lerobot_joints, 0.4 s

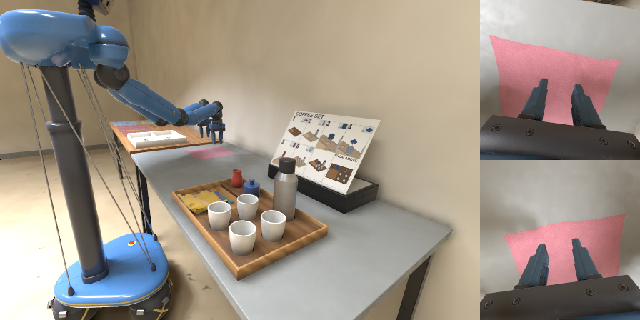R joints -24 52 51 0 -103 -63, 653 35 901, 0 -1 -100, -100 5 0, 39. L joints 4 44 68 0 -111 -97, 666 257 903, 1 0 -100, 100 -6 1, 39. Torso joints 618. Base. Camera -15 -1266 1233, 52 80 -30, 84 -54 2
{"right_j1.pos": -23.8, "right_j2.pos": 52.2, "right_j3.pos": 50.9, "right_j4.pos": -0.5, "right_j5.pos": -103.3, "right_j6.pos": -63.3, "right_grip.pos": 41, "left_j1.pos": 4.1, "left_j2.pos": 43.5, "left_j3.pos": 68.0, "left_j4.pos": 0.2, "left_j5.pos": -110.9, "left_j6.pos": -97.3, "left_grip.pos": 41, "t1.pos": 617.8, "forward.pos": 0.0, "left.pos": 0.0, "turn_left.pos": 0.0}

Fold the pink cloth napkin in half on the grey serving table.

{"right_j1.pos": -24.5, "right_j2.pos": 51.3, "right_j3.pos": 46.3, "right_j4.pos": -0.5, "right_j5.pos": -97.9, "right_j6.pos": -63.1, "right_grip.pos": 41, "left_j1.pos": 4.8, "left_j2.pos": 40.9, "left_j3.pos": 66.4, "left_j4.pos": 0.2, "left_j5.pos": -106.8, "left_j6.pos": -97.5, "left_grip.pos": 41, "t1.pos": 617.7, "forward.pos": 0.1, "left.pos": 0.2, "turn_left.pos": 0.0}
